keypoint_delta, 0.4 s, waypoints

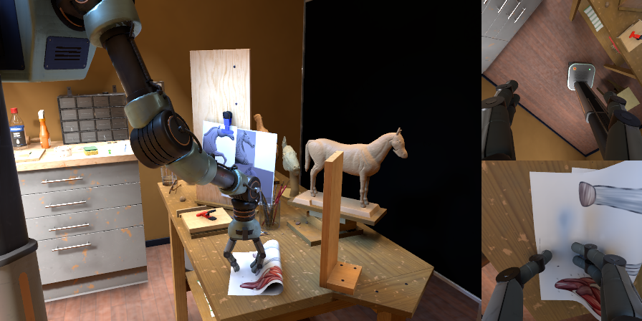R 5 556 946, 0 100 0, 100 0 3, 30, tips 0 -24 146, 12 23 147, -12 25 147. L -688 -23 1292, 0 100 0, 90 0 -43, 126, tips 0 75 145, 12 -74 147, -12 -74 147. Camera 1353, 0 25 97, 100 1 0

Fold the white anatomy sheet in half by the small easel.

R505508499489500501510500501t500496500i500505501m500507501 L500500500500500499500499499
